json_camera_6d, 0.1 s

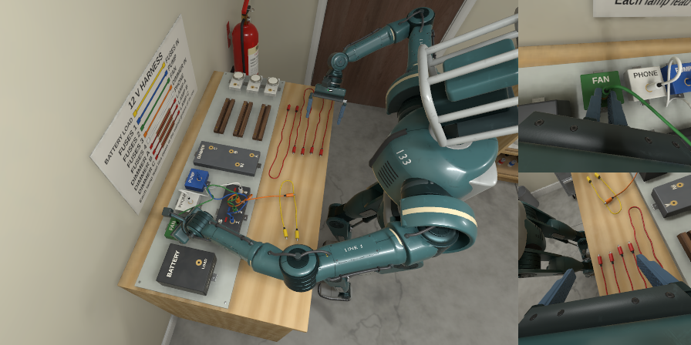R 248 -211 1157, -18 92 35, -96 -24 17, 110. L -263 178 1005, -49 16 86, 54 -71 45, 13. Base. Camera 1019, 1 -53 -85
{"right": {"position": [0.248, -0.211, 1.157], "rotation": [-0.238, 0.307, -0.922, -0.955, -0.245, 0.165], "gripper": 0.110}, "left": {"position": [-0.263, 0.178, 1.005], "rotation": [-0.685, -0.679, -0.263, 0.538, -0.715, 0.447], "gripper": 0.013}, "base": [0.000, 0.000, 0.000]}

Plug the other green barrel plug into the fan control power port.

{"right": {"position": [0.247, -0.211, 1.158], "rotation": [-0.239, 0.307, -0.921, -0.955, -0.244, 0.166], "gripper": 0.110}, "left": {"position": [-0.264, 0.186, 1.018], "rotation": [-0.705, -0.673, -0.224, 0.538, -0.713, 0.450], "gripper": 0.000}, "base": [0.000, 0.000, 0.000]}
